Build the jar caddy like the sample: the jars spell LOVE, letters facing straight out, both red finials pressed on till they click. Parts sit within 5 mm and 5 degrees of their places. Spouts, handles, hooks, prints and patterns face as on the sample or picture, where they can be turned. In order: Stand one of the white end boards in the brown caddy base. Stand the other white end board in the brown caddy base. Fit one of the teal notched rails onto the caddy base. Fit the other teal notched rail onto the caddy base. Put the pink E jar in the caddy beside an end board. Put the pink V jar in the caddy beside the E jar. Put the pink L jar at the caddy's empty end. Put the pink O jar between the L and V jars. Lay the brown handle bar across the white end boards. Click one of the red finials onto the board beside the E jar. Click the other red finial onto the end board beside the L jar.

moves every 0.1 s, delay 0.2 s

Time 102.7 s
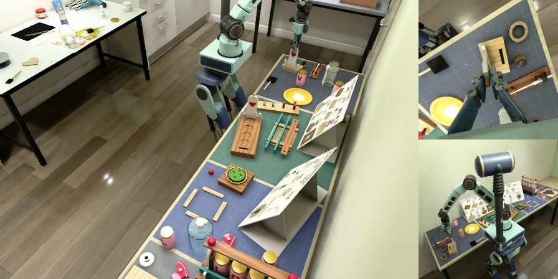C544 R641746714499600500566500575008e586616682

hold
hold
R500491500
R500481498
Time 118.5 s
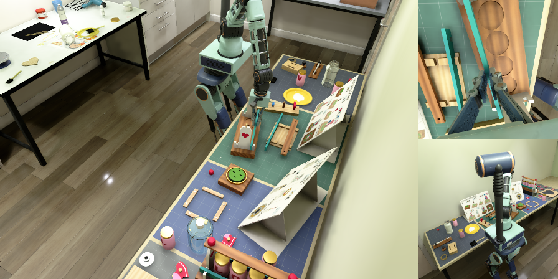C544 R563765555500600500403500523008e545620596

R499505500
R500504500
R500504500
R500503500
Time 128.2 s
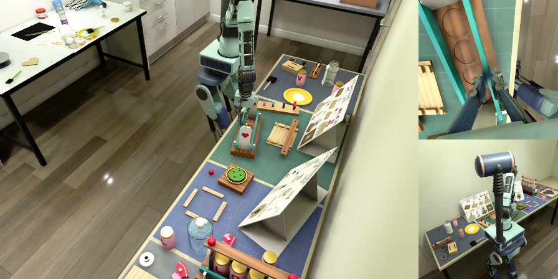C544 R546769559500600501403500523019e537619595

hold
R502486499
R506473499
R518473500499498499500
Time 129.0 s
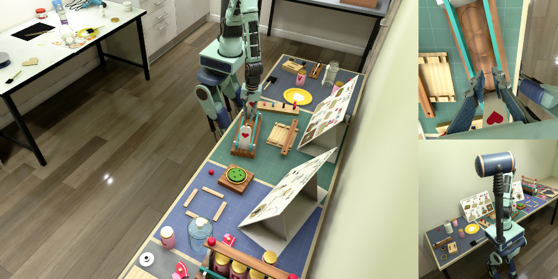C544 R558758560500600500402500519019e542613603

R552496517500495500540
R548496522500495500540
R546495526500494499540e524497515
R545496529500494499540
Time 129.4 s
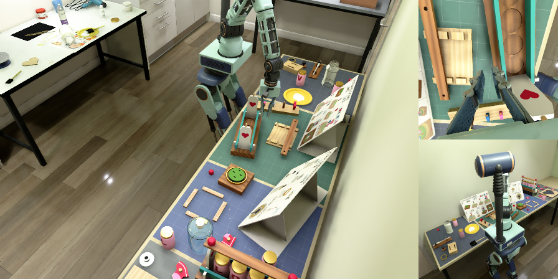C544 R580756567499600500401499512026e554613607

R545496530500494500500
R545496532500494500500
R544496532500494499500
R545496532501495499500
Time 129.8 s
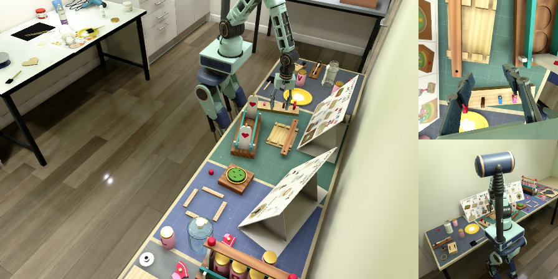C544 R600754580499600499400499502066e564612614

R545496532501495500500
R542496532500494500500
R542496533500494499500
R543496534500494499500
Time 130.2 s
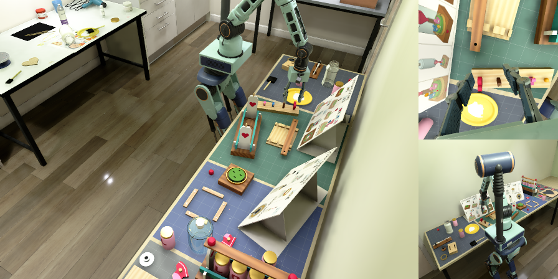C544 R619752593499600499400499494066e573613620

R543496534500494500500
R541496534501495500500
R541496535501495499500
R541496536500494499500e521509517
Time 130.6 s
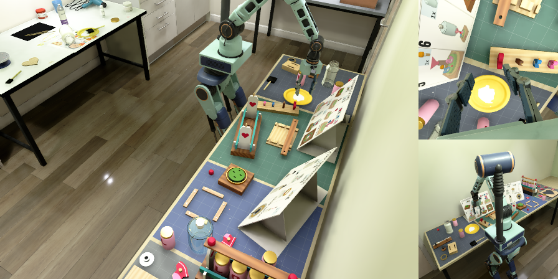C544 R638750608499600500401499486066e581616626

R540496535500494499500e521510518
R540496536500495499500
R539496536500495500500
R539496536500494500500
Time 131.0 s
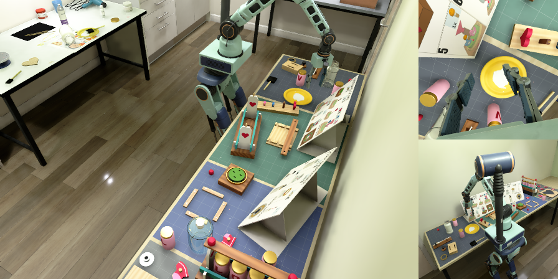C544 R656748624500600499403500477066e591620634

R539496537500494499500
R533497531500495499500
R524497523
R513498513501498499500
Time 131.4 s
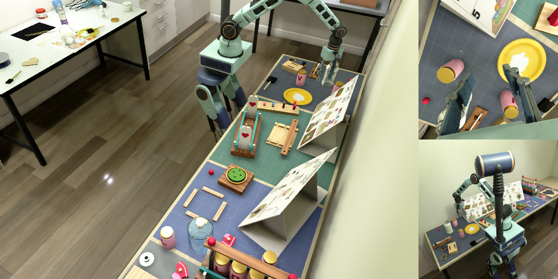C544 R672747638500600499405499469066e599627640

R504500504
R500500500500500500500
hold
hold
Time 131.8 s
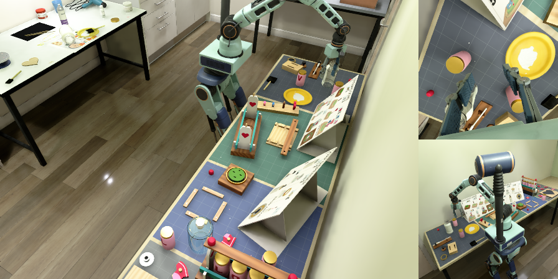C544 R675746642500600499405500468066e601629641

R510494490500502500500
R521487479500503500500
R530483471500504500500
R533481468501505499500
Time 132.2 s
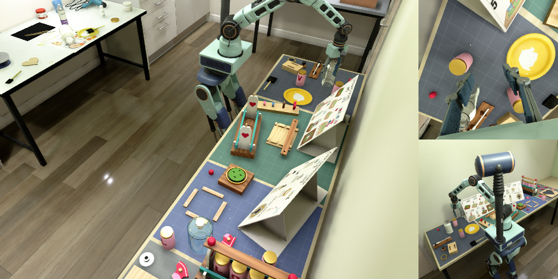C544 R680743638500600499405500470066e603631640

R529483472500505499500
R522487478500504498500
R513493488
hold
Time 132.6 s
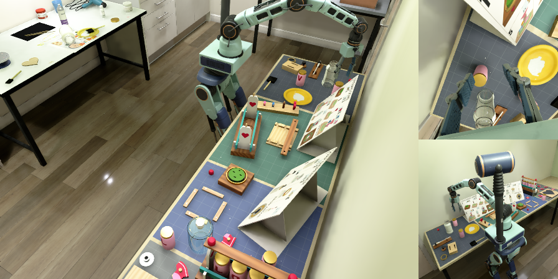C544 R692736626501600500403501477066e608640635

R501500500499500500500
hold
hold
hold
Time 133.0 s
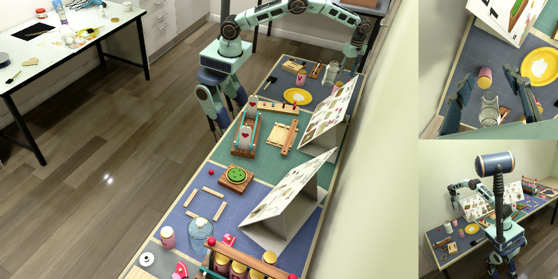C544 R693736625501600500403501477066e609642635

B500503500
B500509500
B500516500
B500523501
B499527501
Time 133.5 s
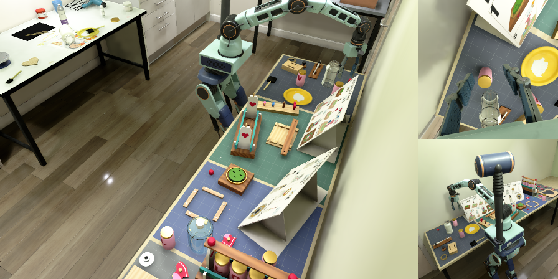C544 R694736626501600500403501477066e610641638

B499530500
B500533500
B500535501
B499534501
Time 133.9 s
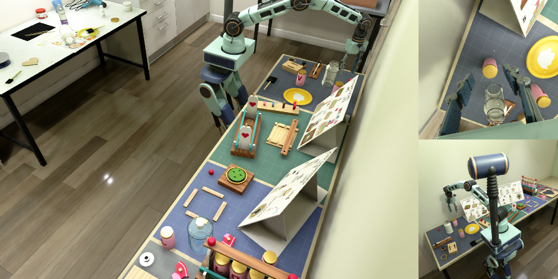C544 R700736638501600499403501477066e616641650

B499532500
B500528500
B500525500
B500520501
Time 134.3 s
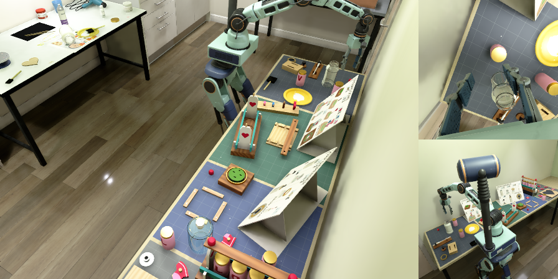C544 R707736651501600499403501477066e623642662

B500514501
B500507500
hold
hold
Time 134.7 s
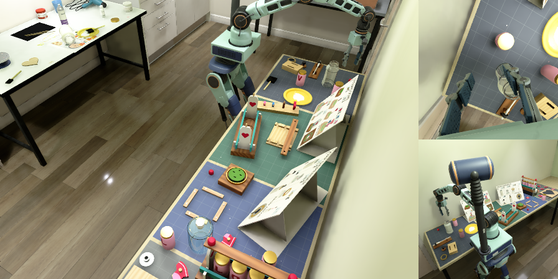C544 R711736658501600499403501477066e626642668

R505507495500501500500
R511515491500502500500
R514521488500502501500
R516523487500502501500
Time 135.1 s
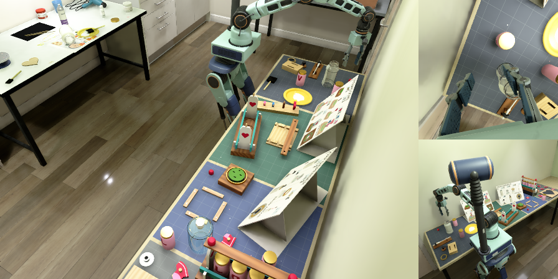C544 R712738656501600499402501478066e628646668

R515521488501502501500
R511516491501502500500
R506508495
hold
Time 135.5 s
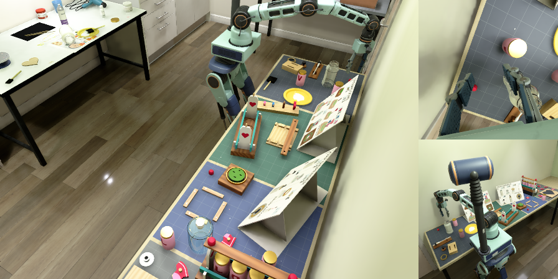C544 R719747651499600501402499481066e634663666

hold
hold
hold
hold
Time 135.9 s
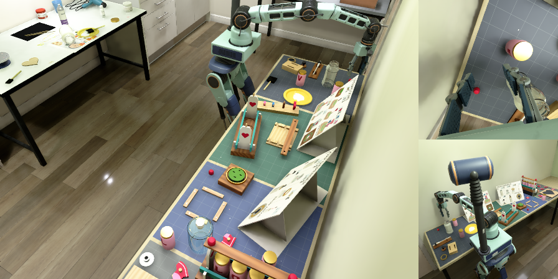C544 R720748651500600500402500482066e635664666

R487502494499497500500
R473504488499494500500
R461505484500492499500
R457508484500491500500
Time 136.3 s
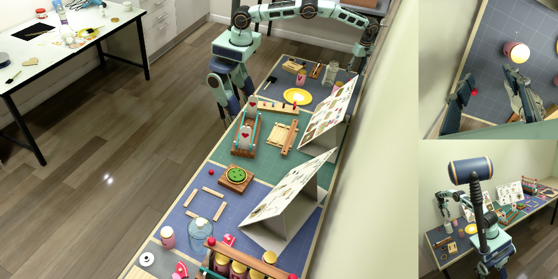C544 R714749648500600499403500477066e631655664

R464512487500492501500
R474514491500494501500
R487510496
R495504499
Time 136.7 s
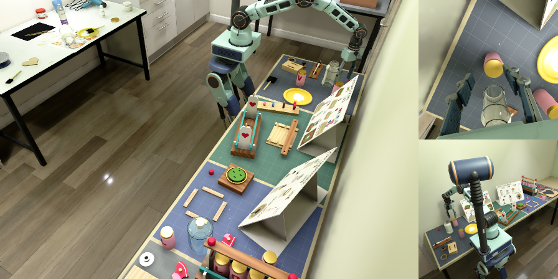C544 R699754642501600499406500466066e623642658

hold
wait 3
R501500500
hold
hold
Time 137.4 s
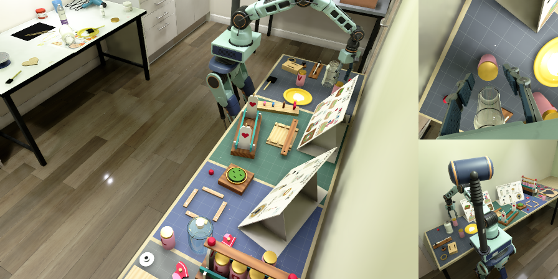C544 R697755642500600499406500466066e622642658

hold
R500507501501500500500
R500513501
R499516501
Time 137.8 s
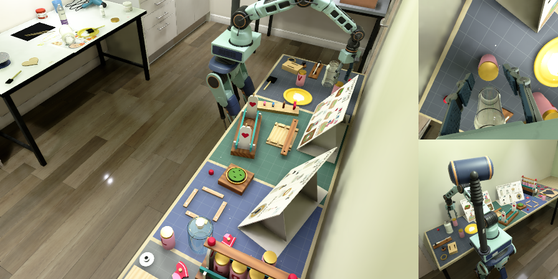C544 R698755642500600500406500466066e623643657

R500513500
R500508500
hold
hold
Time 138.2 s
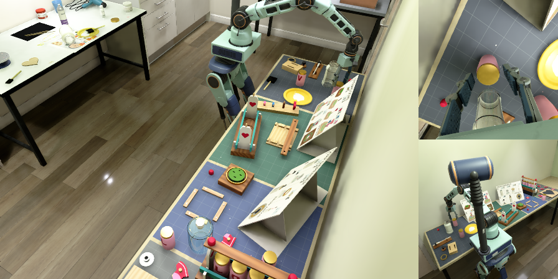C544 R698761642500600500406500466066e624645657

hold
R500500500500499500460
R500500500500499500460
R500500500500500500460
R500500500500500500460
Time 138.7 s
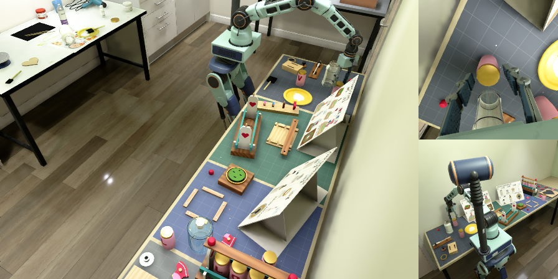C544 R698761642500600500406500465061e624645657

R500500500500500500490
R500501500500500500490
R500501500500500500490
hold
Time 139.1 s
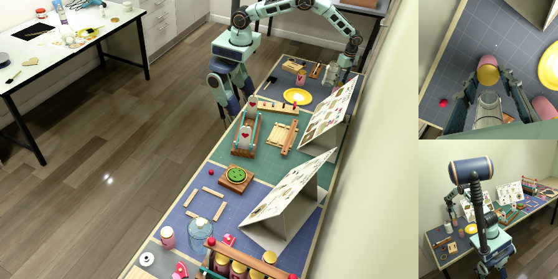C544 R698761642500600500406500465046e624645657

hold
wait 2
R496491498500503500500
R491480496500506500500
R480469490500512500500
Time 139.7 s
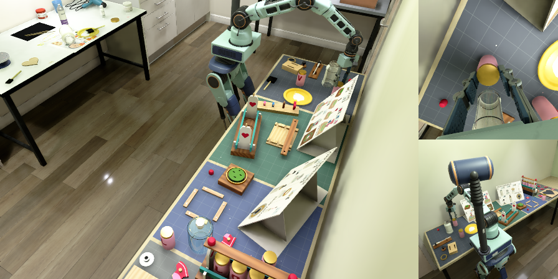C544 R697760642500600500406500467045e623644657

R469467485501519500500
R462466481501524500500
R459468479500526500500
R457474479500528501500
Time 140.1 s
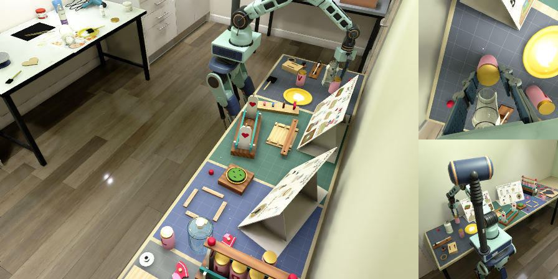C544 R685746636501600500400501492045e613629657

R455480476501530501500
R453486474501531501500
R453491473500531501500
R452495472500531501500
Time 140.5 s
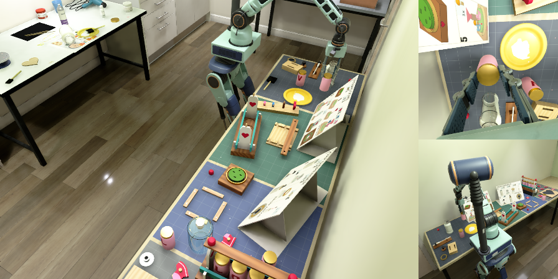C544 R665737626501600501407501536045e600617657

R451498471500532501500
R453499471500532501500e485491501
R453500471500532501500e487493500
R453499469500532500500e487494497
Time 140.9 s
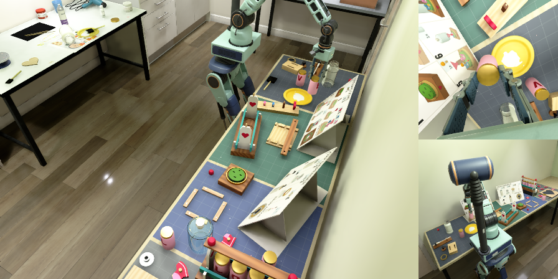C544 R644736614501600500435500576045e591611658

R453499468500532500500
R454499468500532501500
R455500468500532501500
R456500468500531500500
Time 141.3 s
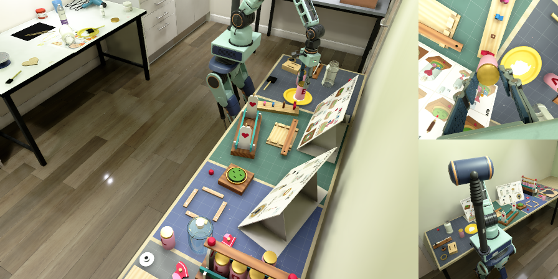C544 R624736601501600500479500598045e585609656

R455500466500532500500
R456499466500531501500
R456499464500532501500
R457499464499532500500
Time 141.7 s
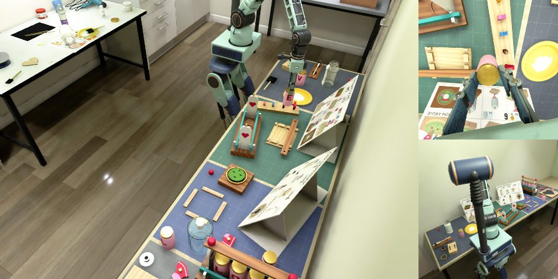C544 R604736586501600500527499596045e581610650

R456500463499533501500
R458500464500532501500
R460500464499531500500
R459499462499532500500
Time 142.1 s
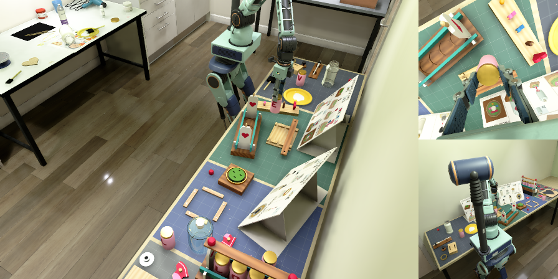C544 R586736571500600500569500572045e579615641

R460499462499532500500
R461500462500531500500
R460500461499532500500
R462499461499531500500
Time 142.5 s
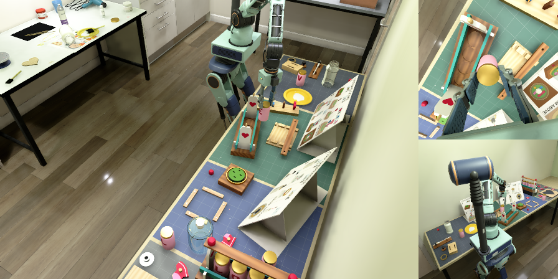C544 R568736554500600500595500531045e576623630

R463499461499530500500e490531471
R470500466499525500500
R477500474499520501500
R487499486499512501500
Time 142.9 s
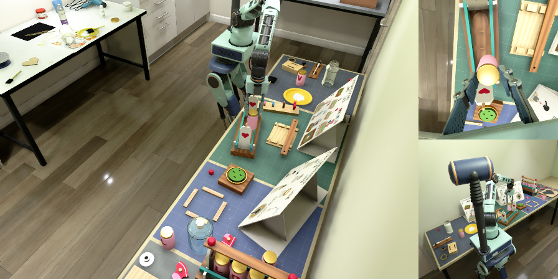C544 R552736538500600500599500487045e571636618

hold
R500499500
R500499500
R499502499
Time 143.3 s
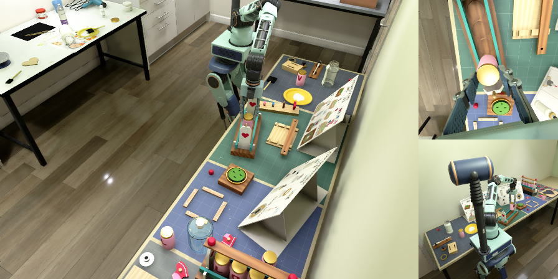C544 R549736534500600499597500477045e570639615

R498509495501500499500
R498518490
R498526489
R499529493
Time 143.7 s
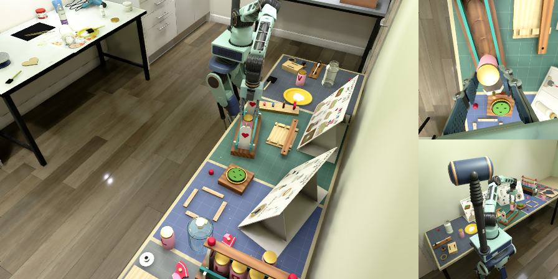C544 R548740532500600501597500477045e568643612

R500526497
R500522499
R500516500
R500512501500500499500
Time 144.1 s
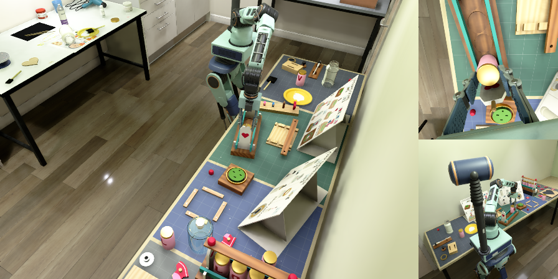C544 R548751530500600500597500477045e567650609

hold
hold
R500502500
hold
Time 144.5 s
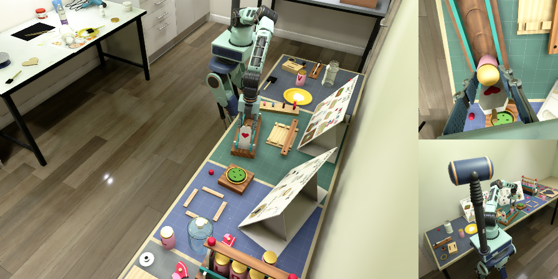C544 R548754530501600500597499477045e567651608

R500500500
hold
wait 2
R500500500500500500512
hold
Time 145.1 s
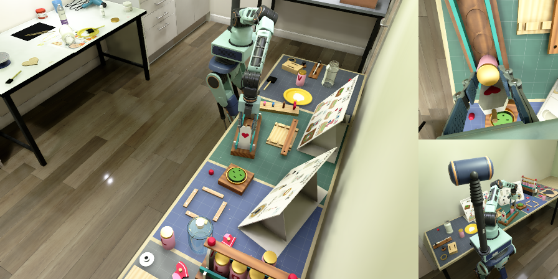C544 R548754530501600500597499477045e567651608

hold
hold
hold
hold
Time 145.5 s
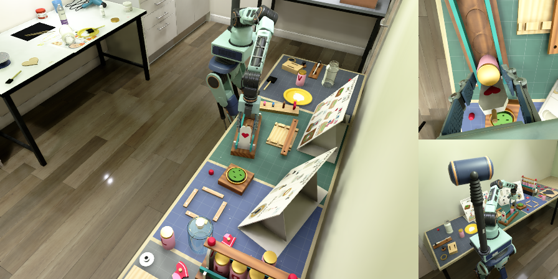C544 R548754530501600500597499477058e567651608

hold
hold
R499500499
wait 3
R502487502
R504475506500499500500
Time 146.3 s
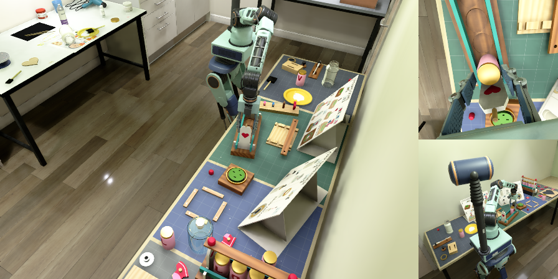C544 R548754529501600500597499477058e567651608

R510472514500497500500
R516478524501495500500
R524484533501493500500
R528486539500491501500
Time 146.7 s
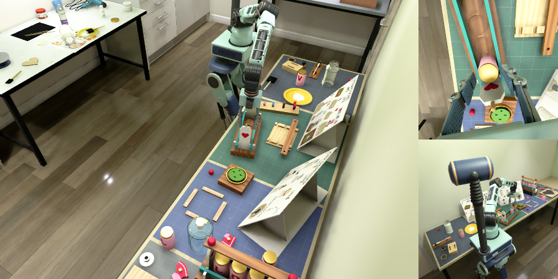C544 R551745534501600500598499480058e570641614

R530487542500490501500
R530488543501490500500
R529489542501491500500
R530488542501491500508
